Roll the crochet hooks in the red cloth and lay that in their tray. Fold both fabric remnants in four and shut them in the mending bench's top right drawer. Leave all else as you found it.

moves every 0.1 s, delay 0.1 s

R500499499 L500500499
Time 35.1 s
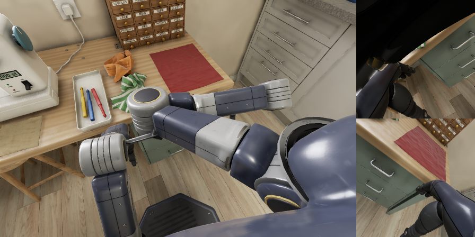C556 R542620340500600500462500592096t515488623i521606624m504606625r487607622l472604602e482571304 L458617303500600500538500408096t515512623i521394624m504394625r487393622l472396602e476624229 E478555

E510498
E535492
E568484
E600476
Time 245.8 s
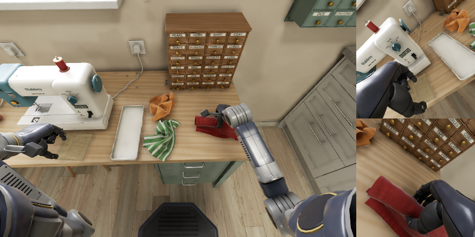C555 R544651355500600500509500600037t516522624i521574626m504574626r487573621l473569609e573626261 L398619308500600500500500400032t515486625i515421626m506457574r490459566l478461559e426628249 E500555

R494481496500496500500e509495509
R495482496500497500500
R496483497500497500500
R496487497
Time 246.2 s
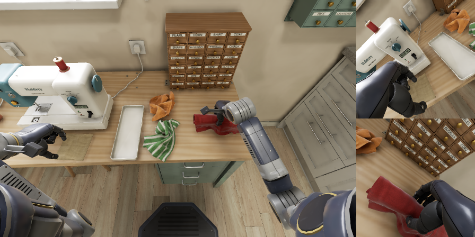C555 R542643354500600500503500600037t516522624i521574626m504574626r487573621l473569609e576624265 L398619308500600500500500400032t515486625i515421626m506457574r490459566l478461559e426628249 E500555

R497491498500498500500
R499495499
hold
R500499499
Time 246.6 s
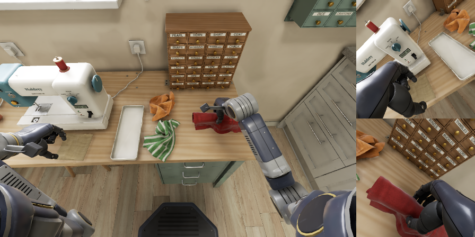C555 R541639353500600500500500600037t516522624i521574626m504574626r487573621l473569609e578623267 L398619308500600500500500400032t515486625i515421626m506457574r490459566l478461559e426628249 E500555

hold
hold
hold
hold
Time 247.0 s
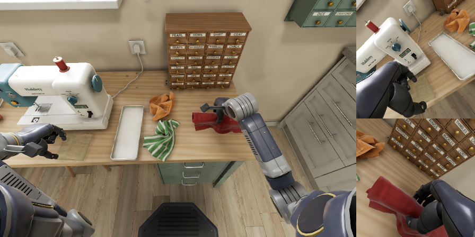C555 R540639353500600500500500600037t516522624i521574626m504574626r487573621l473569609e578622267 L398619308500600500500500400032t515486625i515421626m506457574r490459566l478461559e426628249 E500555

hold
hold
hold
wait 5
R498498499501498500500
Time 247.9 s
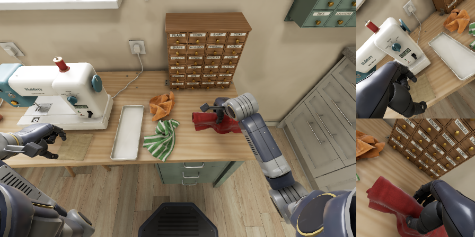C555 R540639353500600500500500600037t516522624i521574626m504574626r487573621l473569609e578623267 L398619308500600500500500400032t515486625i515421626m506457574r490459566l478461559e426628249 E500555

R494496498501496501500
R489494498502493501500
R485493499502491501500
R482492498502489501500
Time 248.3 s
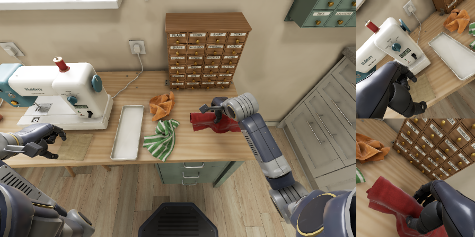C555 R537638353499600502493498600037t516522624i521574626m504574626r487573621l473569609e578622267 L398619308500600500500500400032t515486625i515421626m506457574r490459566l478461559e426628249 E500555

R480491498502488501500
R478490498503487501500
R477491498503487501500e505494510
R477492498502487501500
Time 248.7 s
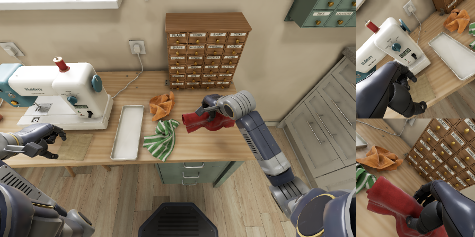C555 R528634353497600505474495597037t516522624i521574626m504574626r487573621l473569609e578621270 L398619308500600500500500400032t515486625i515421626m506457574r490459566l478461559e426628249 E500555

R477493498502487501500
R476493498502487501500
R475494498503487501500
R474494498503487502500
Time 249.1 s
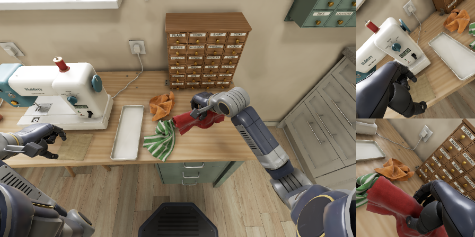C555 R517631352495600507456492589037t516522624i521574626m504574626r487573621l473569609e580619275 L398619308500600500500500400032t515486625i515421626m506457574r490459566l478461559e426628248 E500555

R475495498502487502500
R475496498502487501500
R474497498503487501500
R473498498503487502500
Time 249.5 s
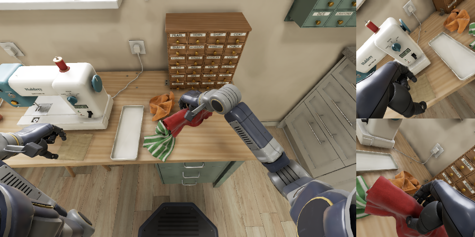C555 R505629352492599509439488578037t516522624i521574626m504574626r487573621l473569609e579616281 L398619308500600500500500400032t515486625i515421626m506457574r490459566l478461559e426628249 E500555

R473498498502487502500e498492514
R472499498502487503500
R471500498502487504500
R469500498502487504500
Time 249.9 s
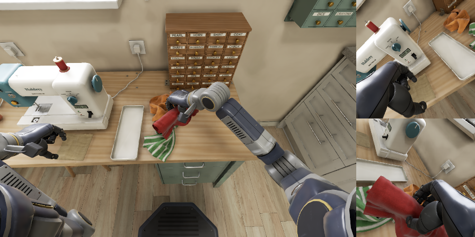C555 R493629352487599510425484565037t516522624i521574626m504574625r487573621l473569609e577613286 L398619308500600500500500400032t515486625i515421626m506457574r490459566l478461559e426628248 E500555

R468500498502487504500
R467500498502488504500
R466500498502488504500
R466500499503488504500
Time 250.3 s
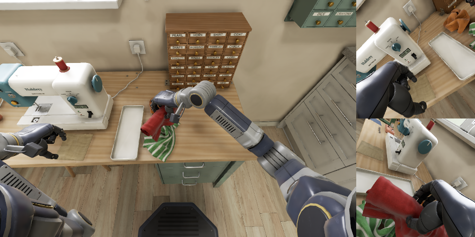C555 R478630351480598509415478549037t516522624i521574626m504574625r487573621l473569609e572611292 L398619308500600500500500400032t515486625i515421626m506457574r490459566l478461559e426628248 E500555

R467501499502487504500
R467501498502487504500e484490516
R468501498502488505500e482490514
R469502499502488505500e480492512
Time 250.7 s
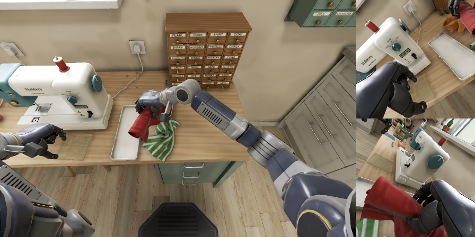C555 R463630351473596507409472531037t516522624i521574626m504574625r487573621l473569609e565607299 L398619308500600500500500400032t515486625i515421626m506457574r490459566l478461559e426628248 E500555

R471502499502488504500
R473502499502488504500
R475501499502489504500
R477503499502493504500
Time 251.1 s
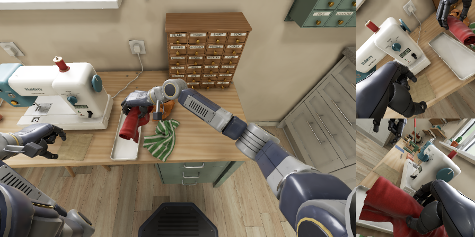C555 R450632351467594504407466513037t516522624i521574626m504574625r487573621l473569609e556604304 L398619308500600500500500400032t515486625i515421626m506457574r490459566l478461559e426628248 E500555

R478505499501496503500
R479507499500497503500
R480507499500497503500
R482509499501498503500
